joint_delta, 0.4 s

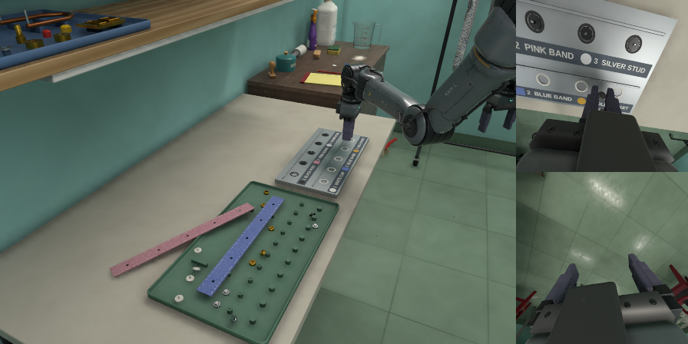R joints 17 1 3 84 -1 -101 -2, 527 -268 46, 0 0 -100, 0 -100 0, 94. L joints 27 1 1 69 6 -97 43, 585 270 48, 0 0 -100, 78 -63 0, 15. Torso joints 480. Base. Camera -502 835 627, 83 -19 -52, -23 -97 -1

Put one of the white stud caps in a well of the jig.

R500500501500500500500500 L547486487413504542512493 B500500500
